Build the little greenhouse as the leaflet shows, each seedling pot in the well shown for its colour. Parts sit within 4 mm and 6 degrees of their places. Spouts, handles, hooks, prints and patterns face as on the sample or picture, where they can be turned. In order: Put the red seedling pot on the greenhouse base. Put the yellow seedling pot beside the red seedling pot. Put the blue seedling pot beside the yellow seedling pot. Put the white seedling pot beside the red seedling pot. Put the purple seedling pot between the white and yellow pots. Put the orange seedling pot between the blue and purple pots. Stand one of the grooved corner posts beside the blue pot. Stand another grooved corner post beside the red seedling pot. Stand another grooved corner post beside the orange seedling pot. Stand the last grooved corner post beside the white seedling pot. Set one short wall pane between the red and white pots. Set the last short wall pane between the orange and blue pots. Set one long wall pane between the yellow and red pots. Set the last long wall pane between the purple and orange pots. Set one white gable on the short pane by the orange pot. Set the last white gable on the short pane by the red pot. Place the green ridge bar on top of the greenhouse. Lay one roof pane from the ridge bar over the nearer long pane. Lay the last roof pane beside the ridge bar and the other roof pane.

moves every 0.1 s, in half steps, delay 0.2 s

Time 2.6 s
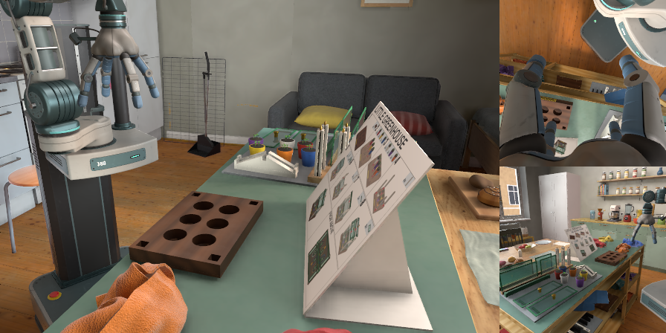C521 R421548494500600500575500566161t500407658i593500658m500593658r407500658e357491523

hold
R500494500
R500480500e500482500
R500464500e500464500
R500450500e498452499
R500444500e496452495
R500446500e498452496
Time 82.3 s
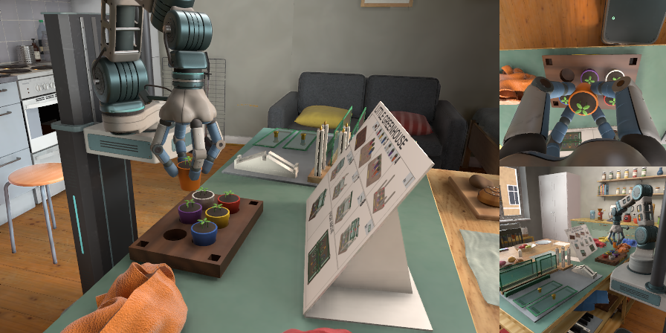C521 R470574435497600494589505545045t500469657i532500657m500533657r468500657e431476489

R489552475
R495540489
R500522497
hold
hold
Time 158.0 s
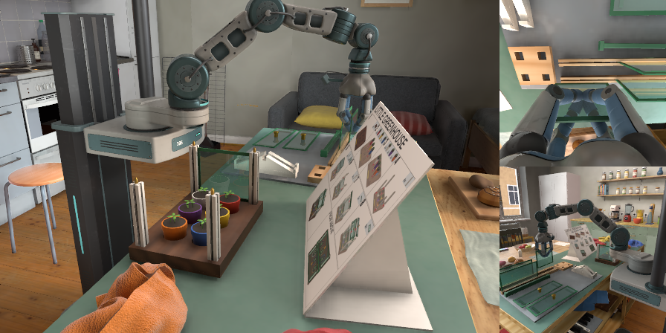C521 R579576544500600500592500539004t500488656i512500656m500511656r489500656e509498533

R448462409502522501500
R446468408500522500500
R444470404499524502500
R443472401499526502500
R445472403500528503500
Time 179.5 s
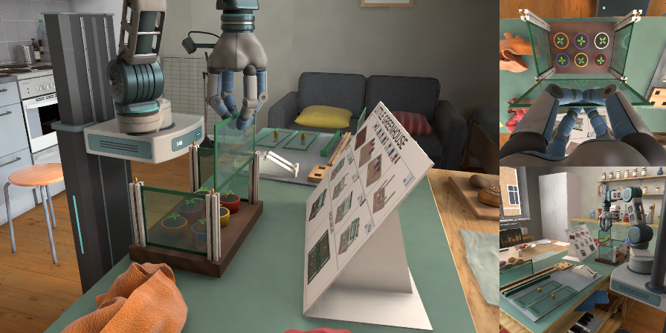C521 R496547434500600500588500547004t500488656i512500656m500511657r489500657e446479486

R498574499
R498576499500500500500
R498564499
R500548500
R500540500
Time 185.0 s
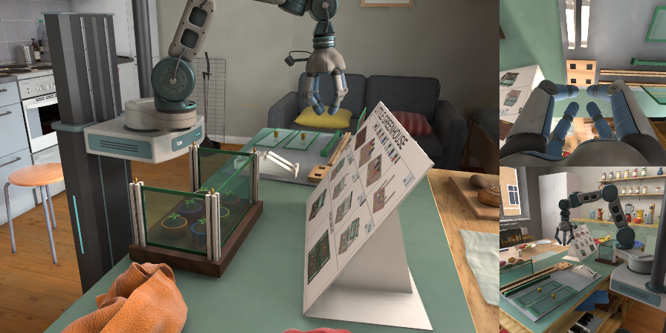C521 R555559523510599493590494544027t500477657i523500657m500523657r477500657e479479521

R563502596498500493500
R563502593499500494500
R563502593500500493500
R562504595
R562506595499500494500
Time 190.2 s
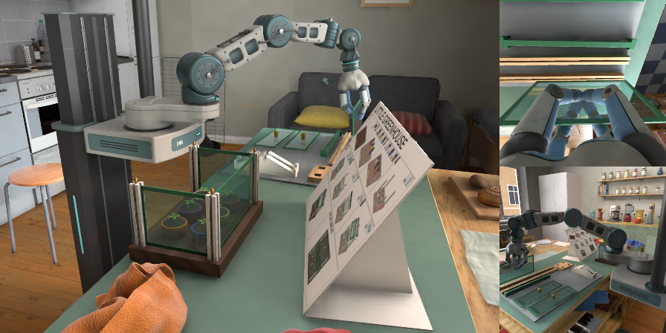C521 R595580595521598494589483542004t500488656i512500656m500511656r489500656e516509570

R440452413504500505500e449448410
R438458409504498505500
R438464405504498505500
R439468403504498505500
R439470403502498507500
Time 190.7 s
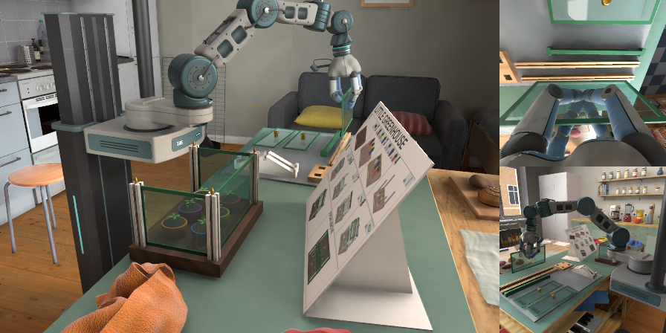C521 R581567578519598497590484542004t500488656i512500656m500511656r489500656e503495551

R441470402502500507500
R441472402502500507500
R441472402
R441472402499498504500
R439472403498498506500
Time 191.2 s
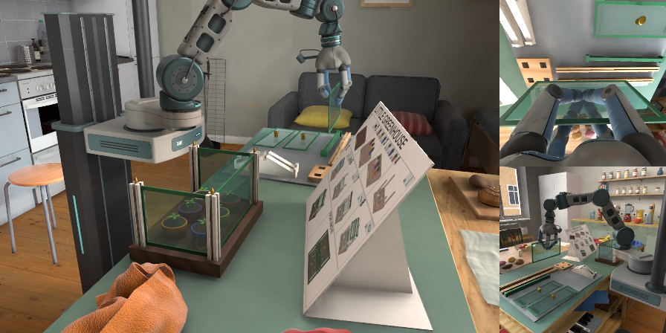C521 R565559553515599499590486542004t500488656i512500656m500511656r489500656e487484531

R438474405498498506500
R437474407496500505500
R431476407496500505500
R430478409498500506500
R429480411498500506500
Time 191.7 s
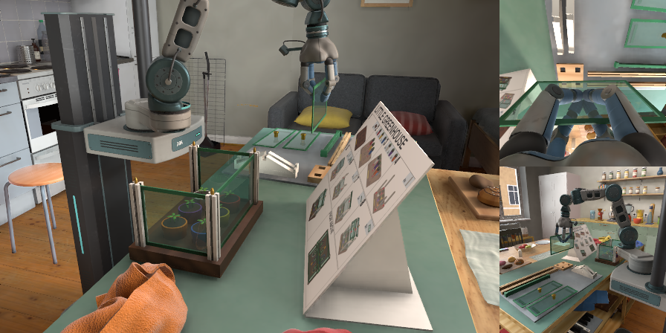C521 R549552528512599499590490543004t500488656i512500656m500511656r489500656e471478517

R425480413498500506500
R423482416498498506500
R420484416
R419488418499500504500
R418488420498500506500e437498478
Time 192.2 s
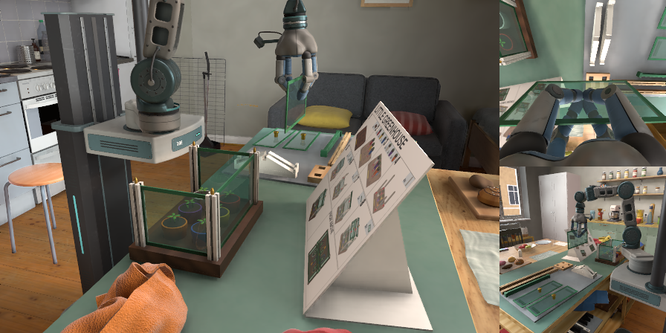C521 R532547507508600497590494544004t500488656i512500656m500511656r489500656e453474509

R415490423
R412490423501498506500
R413490426
R413492426501500506500
R411492425
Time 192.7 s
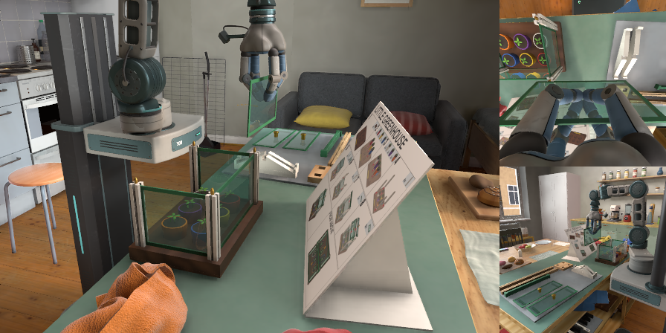C521 R507544484505600497589497545004t500488656i512500656m500511656r489500656e435473505

R412492423500500503500
R412494423502498504500
R411496425
R413500426500500503500
R414504427500500503500
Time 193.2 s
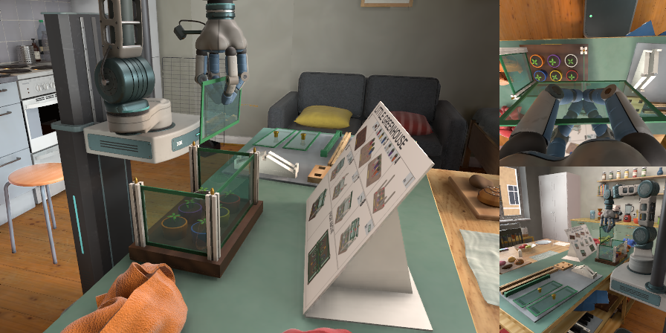C521 R484542464502600499589499546004t500488656i512500656m500511656r489500656e423473504

R423514433
R436522445t500510494i480500487
R457528464
R477528481500500500500
R493518492
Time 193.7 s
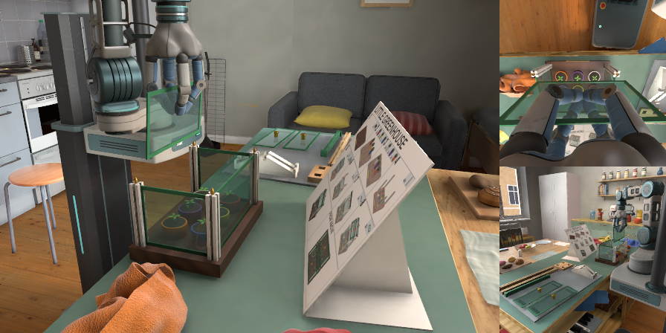C521 R463545446500600500589500546004t500488656i512500656m500511656r489500656e417473502

hold
hold
hold
R500500500
hold
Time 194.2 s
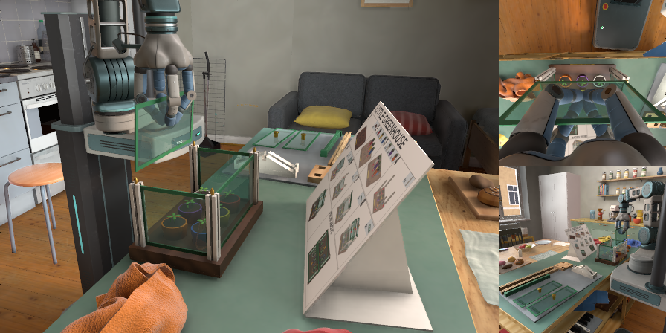C521 R460549444500600500589500546004t500488655i512500656m500511656r489500656e417473501

R503508500
R506514499
R504516498
R503514500
R500512503
R502508507
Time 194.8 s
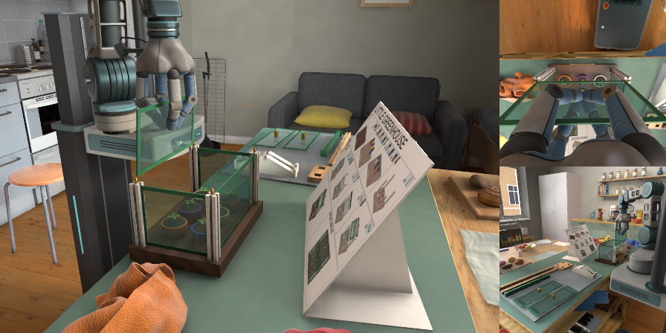C521 R461551443500600500589500546004t500488655i512500656m500511656r489500656e418473500

R501508506
R500510503
R500508500
hold
hold
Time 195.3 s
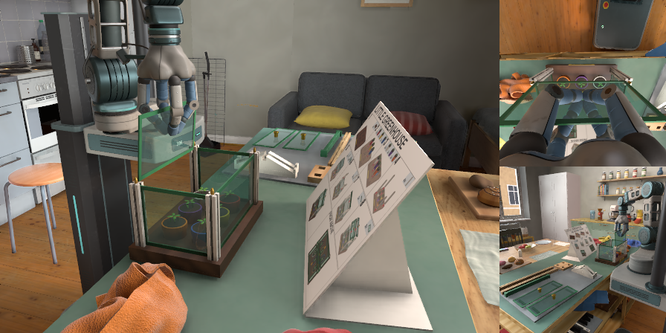C521 R461554444500600500589500546004t500488655i512500656m500511656r489500656e418473500

R496512499
R494526498501500496500
R492546497500500493500
R491562498499500492500
R494574501500500490500
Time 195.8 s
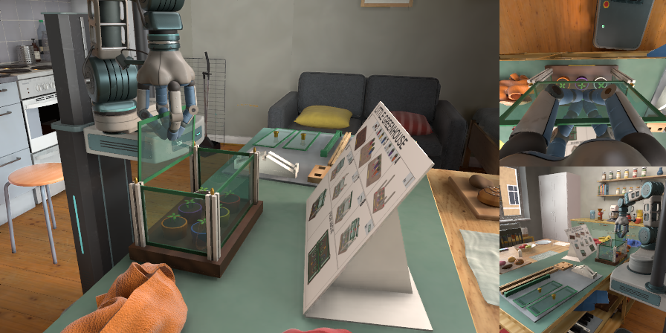C521 R461557444501600500589499546004t500488655i512500656m500511656r489500656e418474500

R494576501500500490500e494508478
R496564499
R497548500
R502540501498500499500
R502538501t500509495i480499487m501480487r519499488
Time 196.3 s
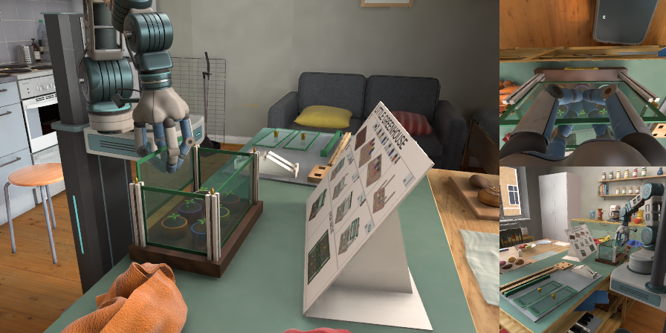C521 R459575444508600500588492546004t500488655i512500656m500511656r489500656e417475495

R500530500
R500520500
R500510500
hold
hold
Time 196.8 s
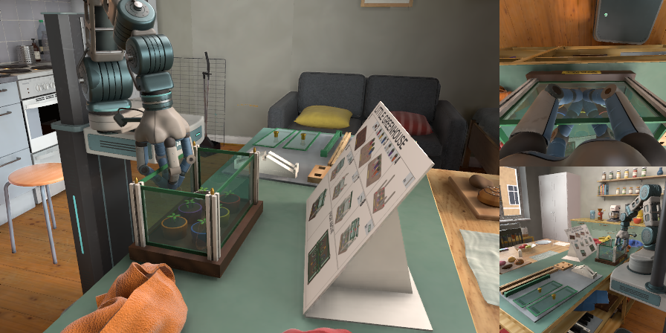C521 R459584444509600500588492546004t500488656i512500656m500511656r489500656e420476491

Rt500505498i490499494m500490494r510499495
Rt500501500i501500500m500501500r499500500
Rt500498500i502500500m500502500r498500500
Rt500496500i504500500m500504500r496500500
Rt500495500i504500500m500504500r496500500
hold
Rt500499500i503500500m500503500r497500500
Rt500499500i503500500m500504500r496500500
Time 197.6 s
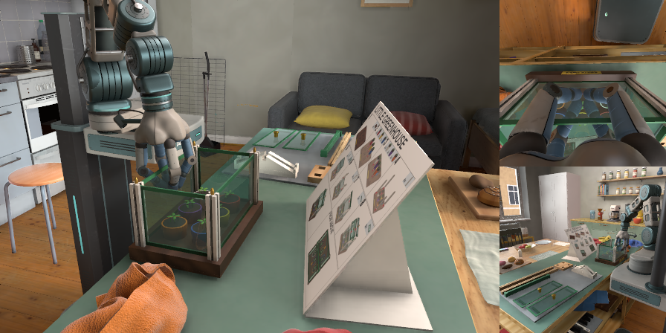C521 R459584444509600500588492546012t500484656i516500656m500515657r485500656e420476491

Rt500498501i503500501r496500501
Rm500503501
Rt500498501
hold
Rm500501500r499500500
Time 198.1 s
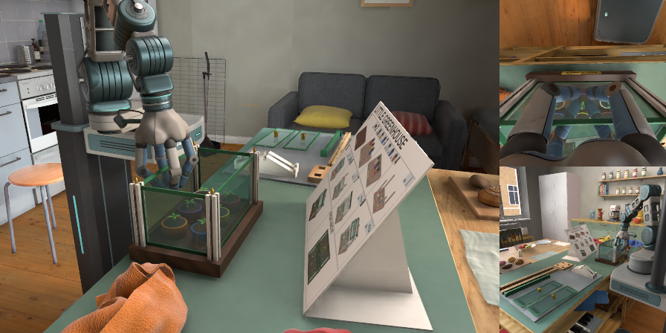C521 R459584444509600500588492546019t500481657i520500657m500519657r481500657e420476491

hold
hold
R500484500t500499500
R500466500
R500450500
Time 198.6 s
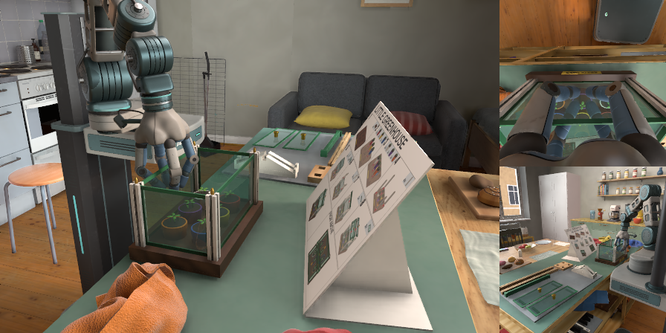C521 R459584444509600500588492546022t500480657i520500657m500521657r479500657e420476491

R500444500
R500440500
R502438501500502500500t500494500i507500500m500506500r493500500
R506438509502508501500t500491500i510500500m500509500r491500500
R513442519502512504500
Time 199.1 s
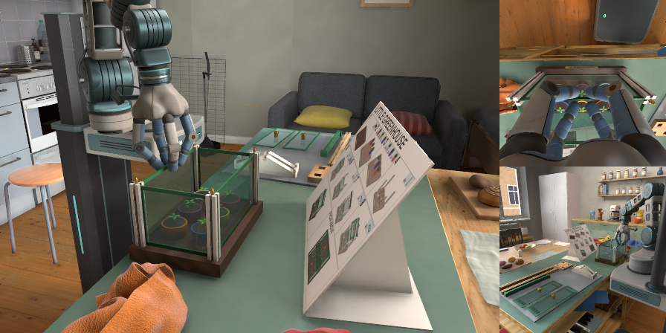C521 R459572444509600499588492546023t500479657i520500657m500521657r479500657e416474497

R523452537502518504500r495500500
R534464555502524504500
R542480571504530505500
R549494578504534508500
R551504580502536507500
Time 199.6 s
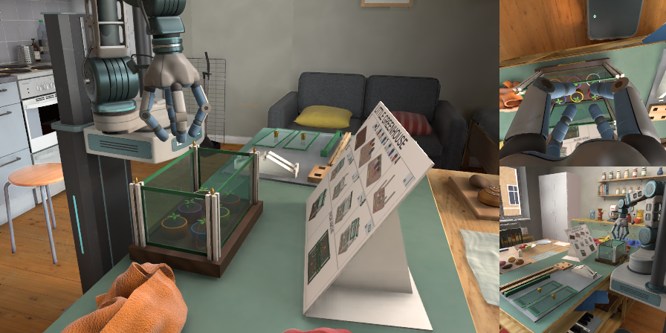C521 R465557453506600499595494531041t500470657i530500657m500530657r470500657e414473504

R549508578501536506500
R544512575501538506500e510500500
R542516571500538507500
R540518567498538506500
R542516568496538505500
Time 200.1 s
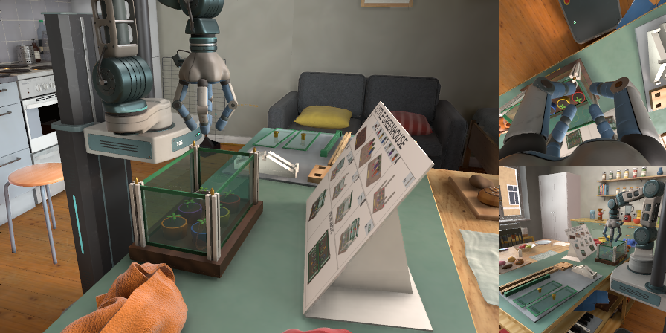C521 R477559473500600499600500498041t500470657i530500657m500530657r470500657e416473508

R540516567496538505500
R540518564495538504500
R540518564493538502500
R539516566494538501500
R539516568494538501500
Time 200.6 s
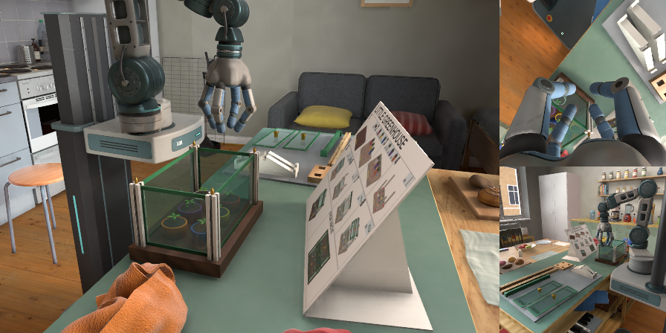C521 R487564490494600495593504464041t500470657i530500657m500530657r470500657e424473507

R540518567492538501500
R542518568490538500500
R542520571490538497500
R544522572491538496500
R544524575491536496500
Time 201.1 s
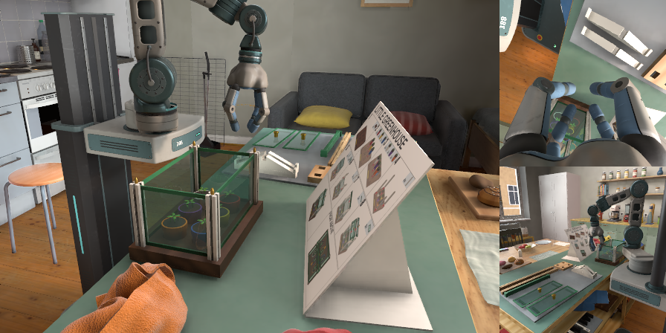C521 R498568508491599489576500435041t500470657i530500657m500530657r470500657e438473509

R546530579489536495500
R547536582489536492500
R544544575490532493500
R538548563493526492500
R526546542495516494500
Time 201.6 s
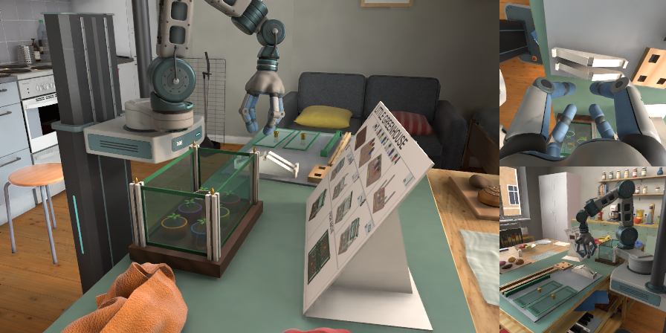C521 R510576528491598482550489414041t500470657i530500657m500530657r470500657e457473518

R513538522498508496500e531514518
R504522508500504497500
hold
hold
hold
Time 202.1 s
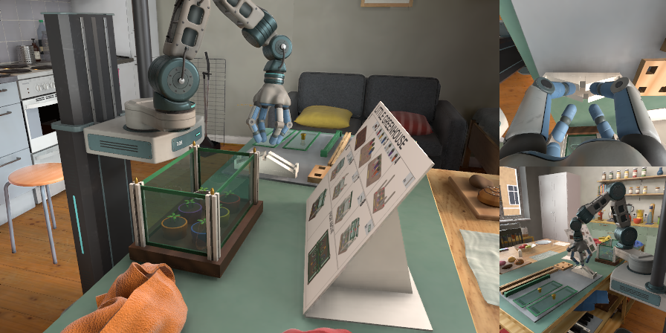C521 R515585536492597479540484410041t500470657i530500657m500530657r470500657e469477526

hold
hold
R500514500
R498530499
R498546499
